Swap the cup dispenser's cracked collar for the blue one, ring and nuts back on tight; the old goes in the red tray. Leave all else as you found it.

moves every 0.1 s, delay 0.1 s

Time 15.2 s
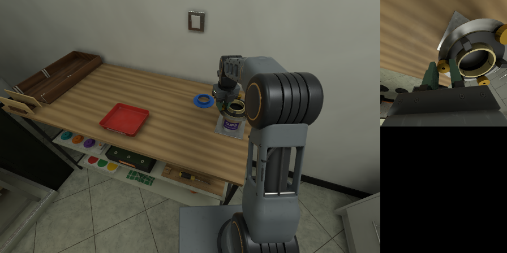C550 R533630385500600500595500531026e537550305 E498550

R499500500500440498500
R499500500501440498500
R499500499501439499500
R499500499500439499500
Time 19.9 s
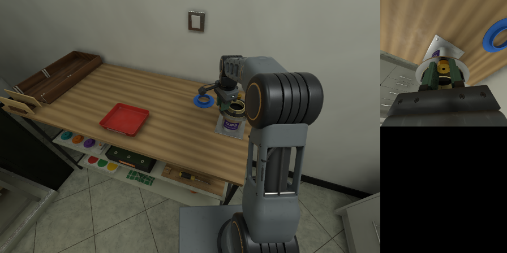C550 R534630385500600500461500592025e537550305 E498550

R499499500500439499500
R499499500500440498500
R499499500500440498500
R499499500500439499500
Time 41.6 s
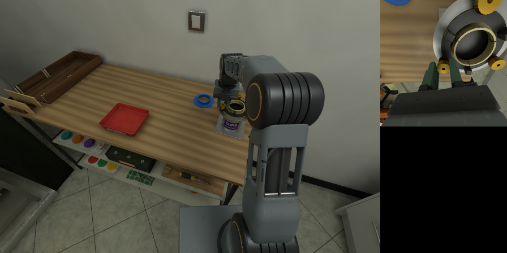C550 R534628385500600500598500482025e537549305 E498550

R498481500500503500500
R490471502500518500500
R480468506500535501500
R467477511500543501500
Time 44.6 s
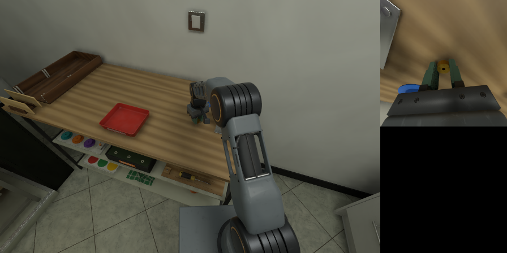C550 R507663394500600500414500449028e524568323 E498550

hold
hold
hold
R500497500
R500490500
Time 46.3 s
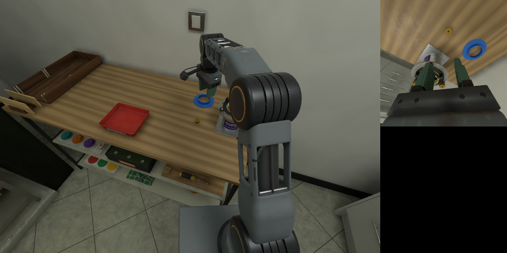C550 R516615391500600501450499586044e531552308 E498550

R545499485500551501500
R548503483500552501500
R548506484500552501500
R545508485500551500500
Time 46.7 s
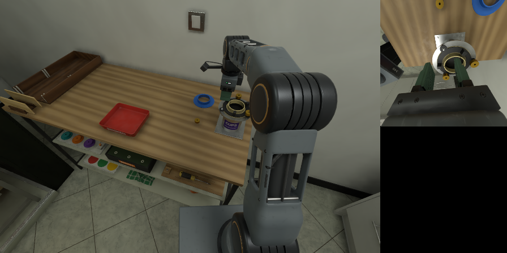C550 R537614384500600501533499595044e538547301 E498550

R543510485500551500500
R542512485500552501500
R538514487500546501500
R526515492500530500500
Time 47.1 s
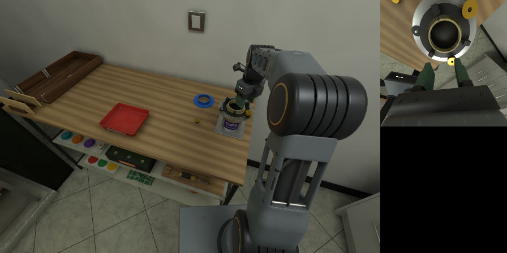C550 R555619377500600501589500546044e543544296 E498550

R513513495500516500500
hold
R501501500
hold
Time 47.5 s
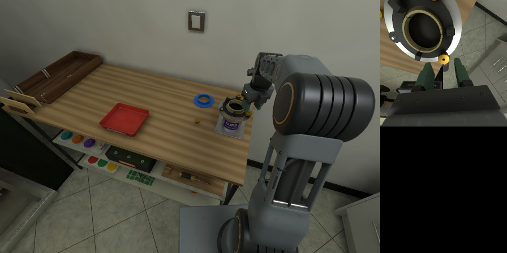C550 R560623375500600500597500525044e546544296 E498550

hold
R500506501500508500496
R499512501500516500500
R499514501499515500500
R500513500499510500500
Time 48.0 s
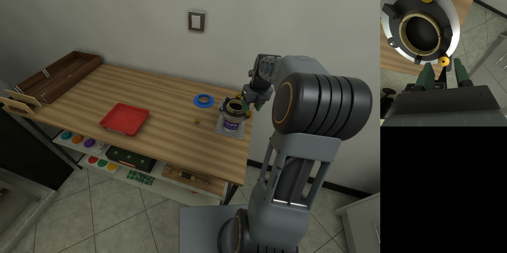C550 R561625376500600500598500518044e546545297 E498550

R500510500500506500500
R500507500
hold
hold
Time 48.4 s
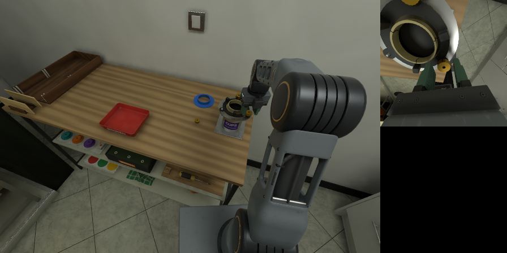C550 R560629376500600500600500504040e546546299 E498550

R500500501500500500472
hold
hold
hold
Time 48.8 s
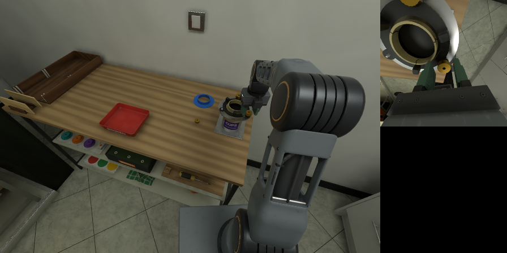C550 R560630376500600500600500504040e546546299 E498550

hold
hold
hold
hold
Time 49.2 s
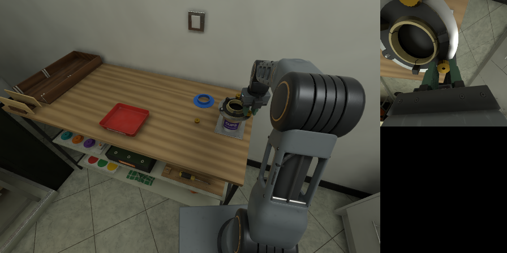C550 R560630376500600500600500504026e546546299 E498550

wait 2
R500500500500475500500
R500500500500450499500
R500500500500440499500
R500500500500440498500
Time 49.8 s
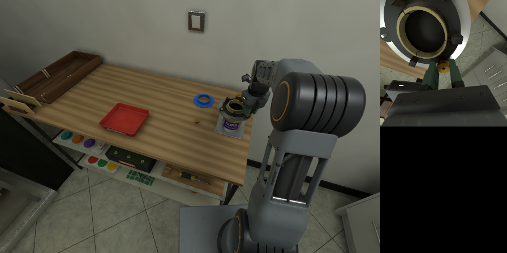C550 R560630376500600500587500549025e546546299 E498550

R500500500500440498500
R500500500500440498500
R500500500500439499500
R500500500500439499500
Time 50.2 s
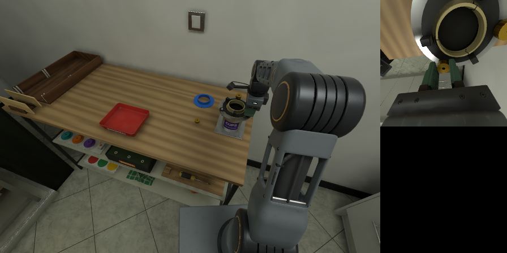C550 R560630376500600500517500599025e546546299 E498550

R500500500500440499500
R500500500500440499500
R500500500499440499500
R500500500499440498500
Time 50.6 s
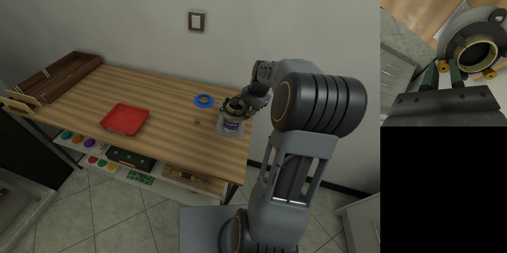C550 R560630376499600501433499575025e546546299 E498550

R500500500499440498500
R500500500500443498500
R500500500500464499500
R500500500500487499500
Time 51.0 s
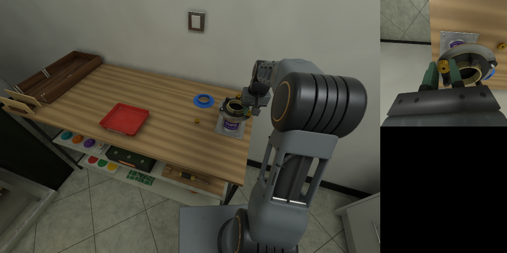C550 R560630376499600501400499501025e546546299 E498550

hold
hold
R499500500500501500510
R499500500500506500508
R500500500500526500500
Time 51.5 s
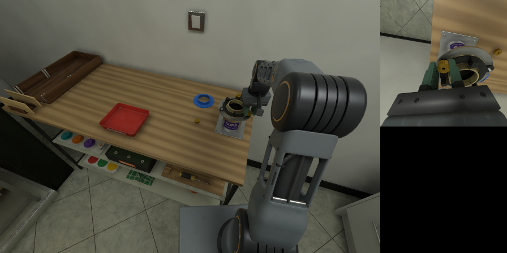C550 R560630376499600500400499498025e546546299 E498550

R500500500500548500500
R500500500500559501500
R500500500501560501500
R500500500501560501500
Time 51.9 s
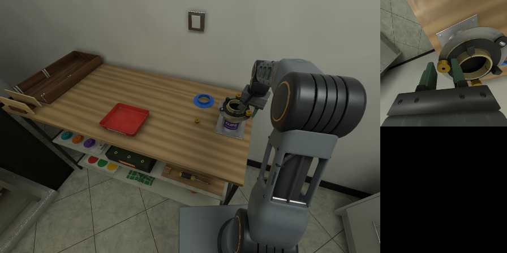C550 R560630376500600500422500563033e546546299 E498550

R500500500501560501500
R500500501501561501500
R500500501500561501500
R500500500500560502500
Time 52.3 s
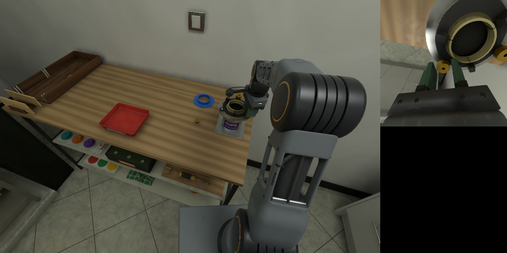C550 R560630376501600500500500600033e546546299 E498550

R500500500501560501500
R500500500501560501500
R500500500501560501500
R500500500501560501500
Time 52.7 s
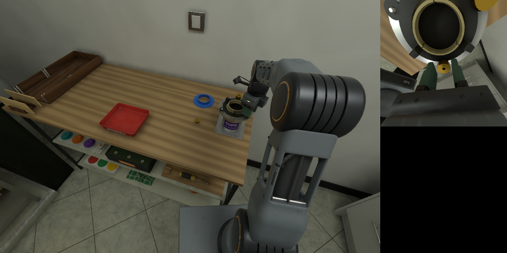C550 R560630376500600500578500563033e546546299 E498550

R500500500500556501484
R500500500500535501500
R500500500500508500500
R500500499500476499500
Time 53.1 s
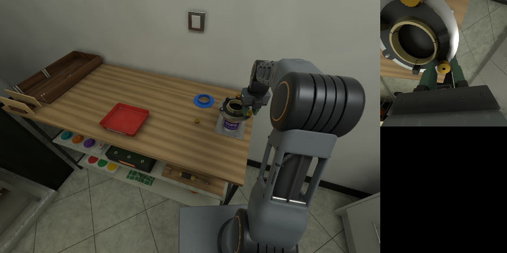C550 R560630376500600500600500504033e546546299 E498550

R500500500500452499500
R500500500499441499500
R500500500499439499500
R500500500500439499500
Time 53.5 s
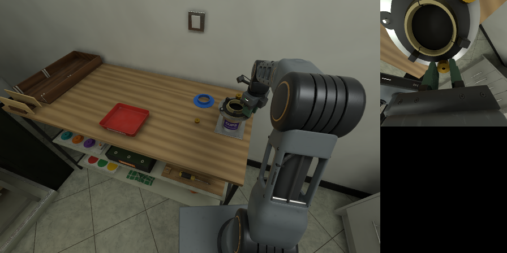C550 R560630376500600500582500558026e546546299 E498550

R500500500500440499500
R500500500500440498500
R500500500500439498500
R500500500500439499500
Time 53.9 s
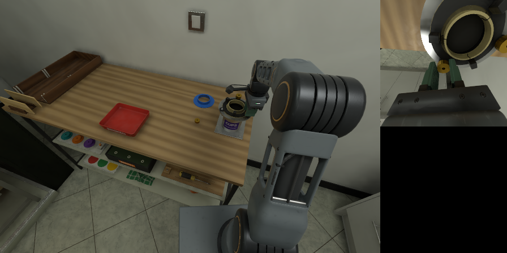C550 R560630376500600500494500600026e546546299 E498550

R500500500500440499500
R500500500500440499500
R500500500499440499500
R500500500499440498500
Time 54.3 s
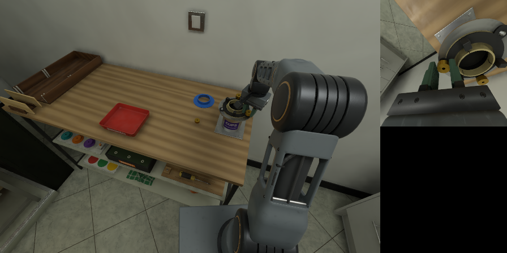C550 R560630376499600501418499558026e546546299 E498550

R500500500499439498500
R500500500499439498500
R500500501499440499500
R499500500500440498500
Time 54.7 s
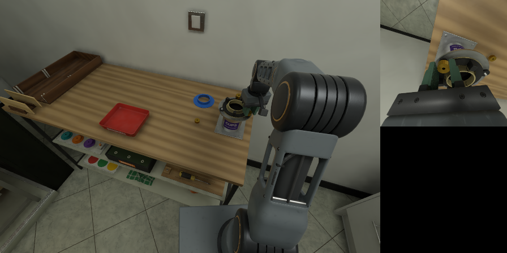C550 R560630376499600500404499472026e546546299 E498550

R499500500500439498500
R499500500500439498500
R500500500500440499500
R500500500500440499500
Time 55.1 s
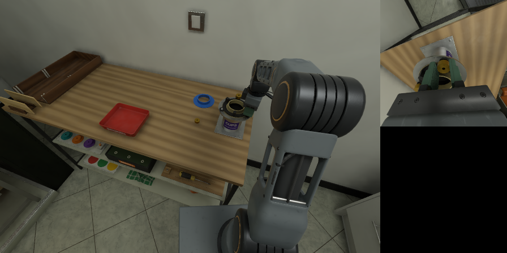C550 R560630376499600499462499408026e546546299 E498550

R500500500500439499500
R499500500500439499500
R499500500500440499500
R499500500500440499500
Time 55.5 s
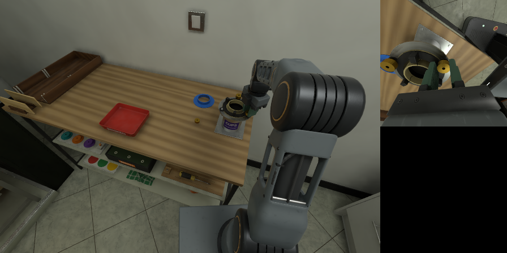C550 R560630376500600499548500412026e546546299 E498550

R500500500500443499500
R500500500500464499500
R500500500500487499500
hold
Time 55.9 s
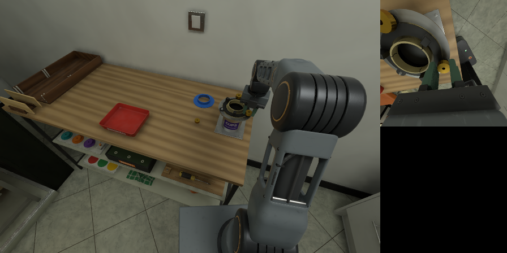C550 R560630376500600500591500459026e546546299 E498550

hold
R500500500499501500510
R500500500499506500508
R500500500500526500500
R500500500500548500500
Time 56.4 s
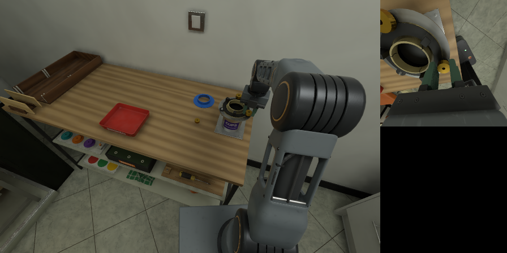C550 R560630376500600500591500459026e546546299 E498550

R500500500500558501500
R500500500501560501500
R500500500501561501500
R500500500500561501500
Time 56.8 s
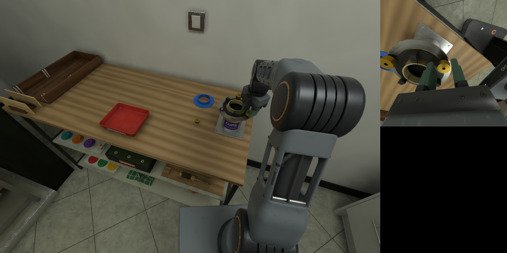C550 R560630376500600500533500406034e546546299 E498550

R500500500500560501500
R500500500501560501500
R500500500501560501500
R500500500500560501500
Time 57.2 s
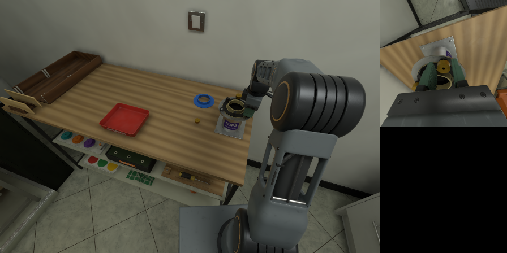C550 R560630376500600500457500410034e546546299 E498550

R500500500500560502500
R500500500501560501500
R500500500501560501500
R500500500501560501500
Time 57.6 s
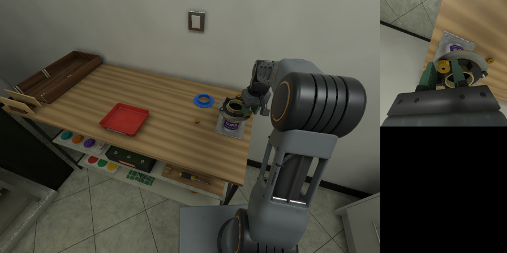C550 R560630376500600500401500488034e546546299 E498550

R500500500500561501500
R500500500500561501500
R500500501501560501500
R500500500501560501500
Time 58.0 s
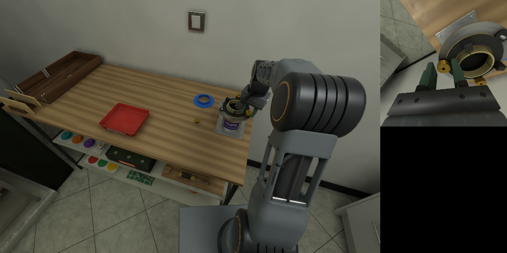C550 R560630376500600500429500570034e546546299 E498550

R500500500501560502500
R500500500501560502500
R500500500500560501500
R500500500500560501500
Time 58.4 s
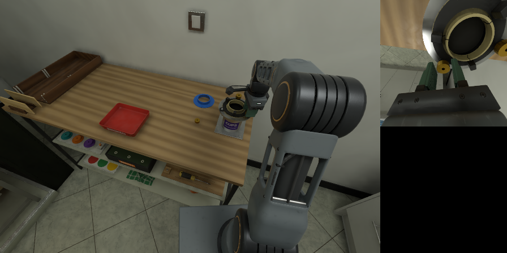C550 R560630376500600501510499599034e546546299 E498550

R500500500501561501500
R500500500501561501500
R500499500500560501500
R500500500500556501483
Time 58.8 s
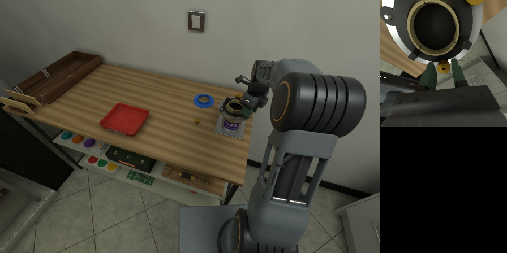C550 R560630376500600500584500554034e546546299 E498550

R500500500500534501500
R500500500500507500500
R500500500500476499500
R500500500500452499500
